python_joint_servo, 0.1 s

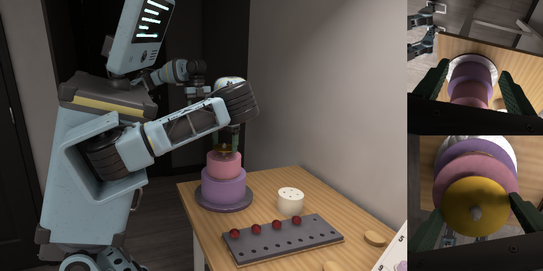R joints 127 6 -101 88 110 -82 54, 436 40 1082, 0 0 -100, 43 -90 0, 91. L joints 130 64 -90 114 113 -96 -36, 402 287 1155, 0 -16 -99, 100 0 0, 70. Torso joints 474. Base. Camera 72 -913 1478, 27 91 -33, 96 -29 -1
right.servo_j([2.216, 0.098, -1.756, 1.543, 1.920, -1.439, 0.941])
right.gripper.move(0.091)
left.servo_j([2.263, 1.111, -1.578, 1.989, 1.972, -1.682, -0.636])
left.gripper.move(0.070)
torso.move(0.474)
base.move(0.000, 0.000, 0.000)

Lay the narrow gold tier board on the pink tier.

right.servo_j([2.193, 0.099, -1.769, 1.556, 1.895, -1.418, 0.952])
right.gripper.move(0.089)
left.servo_j([2.264, 1.112, -1.577, 1.989, 1.972, -1.682, -0.636])
